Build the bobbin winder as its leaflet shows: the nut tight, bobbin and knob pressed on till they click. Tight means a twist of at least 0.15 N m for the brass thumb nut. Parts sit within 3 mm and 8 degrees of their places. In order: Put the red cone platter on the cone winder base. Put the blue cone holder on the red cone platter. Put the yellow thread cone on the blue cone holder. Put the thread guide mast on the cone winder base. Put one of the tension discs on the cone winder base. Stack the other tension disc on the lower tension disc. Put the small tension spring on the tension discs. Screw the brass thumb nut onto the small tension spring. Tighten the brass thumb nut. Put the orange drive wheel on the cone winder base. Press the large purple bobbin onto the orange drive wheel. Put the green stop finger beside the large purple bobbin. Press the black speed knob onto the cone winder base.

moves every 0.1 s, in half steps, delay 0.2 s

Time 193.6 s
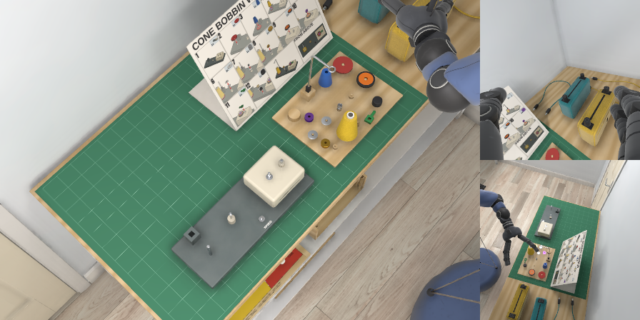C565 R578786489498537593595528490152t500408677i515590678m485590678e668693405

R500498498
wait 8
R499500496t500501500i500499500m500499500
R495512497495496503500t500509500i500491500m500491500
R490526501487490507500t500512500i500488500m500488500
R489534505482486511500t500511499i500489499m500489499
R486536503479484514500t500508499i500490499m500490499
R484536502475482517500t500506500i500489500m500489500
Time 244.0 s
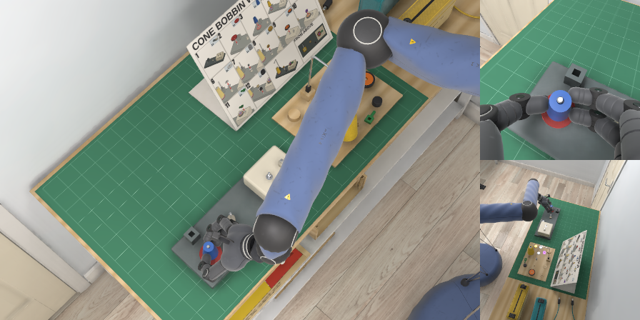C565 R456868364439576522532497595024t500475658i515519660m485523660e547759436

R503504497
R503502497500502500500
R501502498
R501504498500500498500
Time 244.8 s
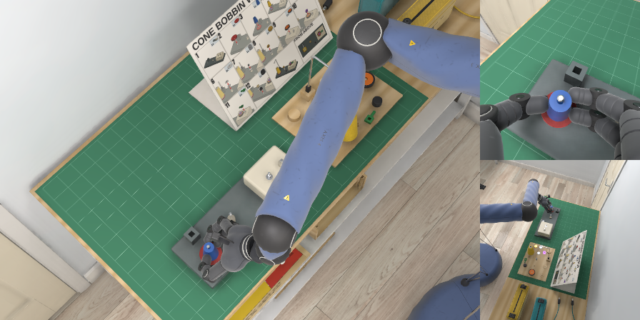C565 R456869364439576522532498595024t500475658i515519660m485523660e547760436

R501504498500500498500
R501502498500500498500
R501498498500500500500
hold
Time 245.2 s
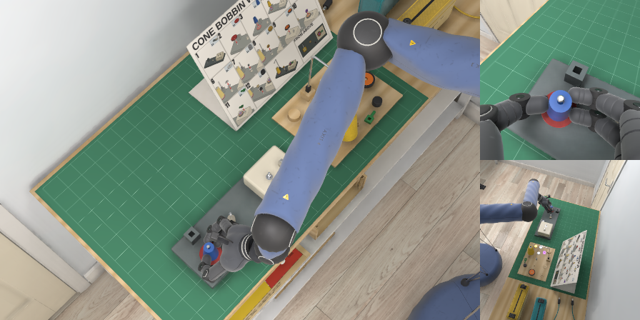C565 R456870364440577522532498595024t500475658i515519659m485523660e547760436

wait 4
R501500498
R501502498499500502500
R501504498
hold
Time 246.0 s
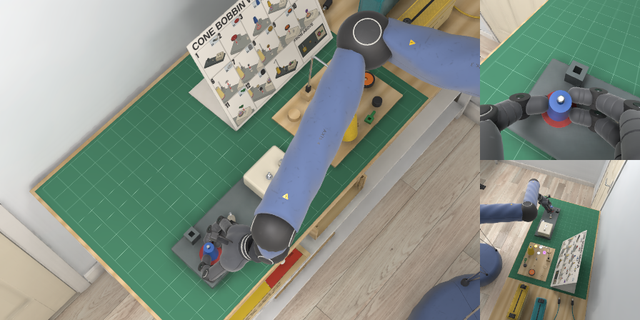C565 R456869364440577522532498595024t500475658i515519659m485523660e547760436

hold
R501500498t500504499i500497499m500494498
R501498498t500501500i500499500m500499500
Rt500499500i500501500m500501500
R502496500t500497500i500502500m500503500
Rt500496500i500504500m500504500
Rt500494500i500507500m500506500
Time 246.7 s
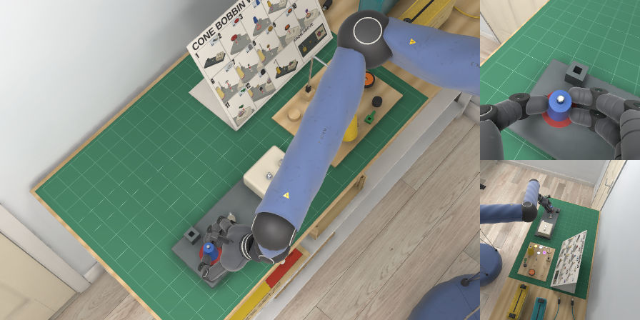C565 R456869363440577521532499595025t500474659i515520660m485524660e548760437

R501498498t500497500i500507500m500503500
hold
R503496497
R518486491t500501500
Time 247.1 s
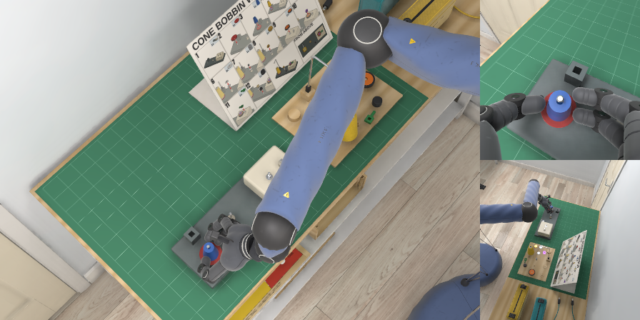C565 R456869364440577521532499595036t500469659i515526660m485529660e548760437

R537474491t500498500i500504501m500503500
R557462506t500492504i500509505m500509504
R573454527t500493504m500508504e517446535
R584456547e526424545
